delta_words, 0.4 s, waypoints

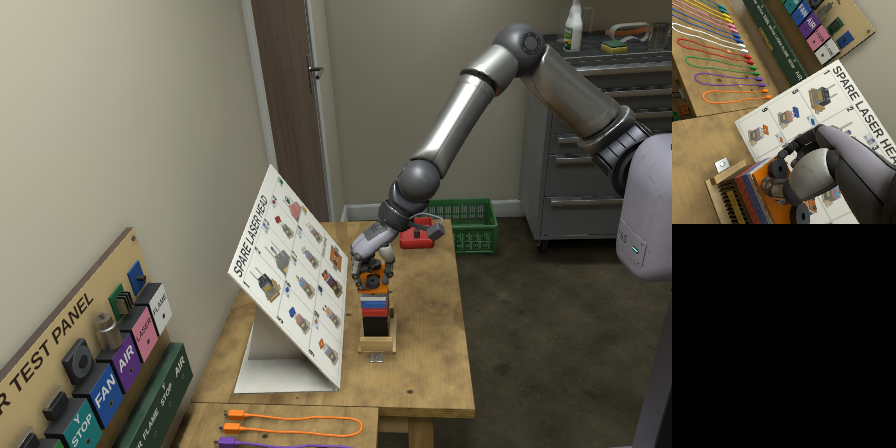R 12 580 801, 2 100 1, -98 2 -21, 18, tips 13 18 104, 13 61 105, 5 36 62, -8 34 55. Base. Camera 734, -5 49 87, 100 10 0

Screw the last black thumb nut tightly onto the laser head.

R left 2 up 1 away 4 tipnear 1 ccw 24 tipleft 1 open 3t500499500i500502500m500500500r500499500 B500500500
